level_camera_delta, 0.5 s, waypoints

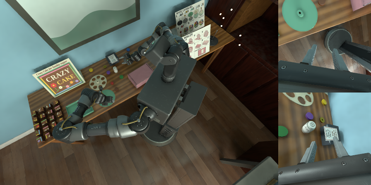R -243 1055 839, -78 57 26, -37 -76 54, 47. L -298 973 361, 13 97 22, 99 -13 -3, 45. Base. Camera 1219, -5 91 41, 100 6 0

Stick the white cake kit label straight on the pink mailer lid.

R469518539521495524497 L500501500
